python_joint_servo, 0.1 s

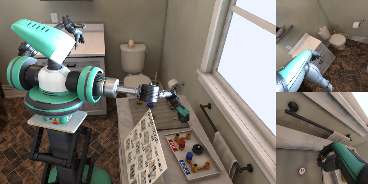R joints 85 89 -113 75 56 -61 103, 326 -723 853, -1 0 -100, -13 -99 0, 9, tips 15 36 124, 24 60 125, 7 60 125, -10 41 58, -21 41 53. L joints 94 31 -55 104 62 -109 58, 490 82 1237, 0 0 -100, -100 0 0, 96, tips 15 12 123, 21 -106 124, 4 -106 125, -13 -107 122, -28 -104 102. Torso joints 308. Base. Camera -918 -646 1884, 81 16 -56, 22 -97 4
right.servo_j([1.477, 1.546, -1.969, 1.310, 0.982, -1.071, 1.798])
right.gripper.move(0.009)
right.move_thumb(0.015, 0.036, 0.124)
right.move_index(0.024, 0.060, 0.125)
right.move_middle(0.007, 0.060, 0.125)
right.move_ring(-0.010, 0.041, 0.058)
right.move_little(-0.021, 0.041, 0.053)
left.servo_j([1.637, 0.549, -0.964, 1.817, 1.082, -1.895, 1.020])
left.gripper.move(0.096)
left.move_thumb(0.015, 0.012, 0.123)
left.move_index(0.021, -0.106, 0.124)
left.move_middle(0.004, -0.106, 0.125)
left.move_ring(-0.013, -0.107, 0.122)
left.move_little(-0.028, -0.104, 0.102)
torso.move(0.308)
base.move(0.000, 0.000, 0.000)

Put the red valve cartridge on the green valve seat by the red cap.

right.servo_j([1.510, 1.691, -1.902, 1.464, 0.957, -1.252, 1.881])
right.gripper.move(0.000)
right.move_thumb(0.016, 0.047, 0.121)
right.move_index(0.023, 0.055, 0.123)
right.move_middle(0.006, 0.055, 0.123)
right.move_ring(-0.010, 0.041, 0.057)
right.move_little(-0.021, 0.041, 0.051)
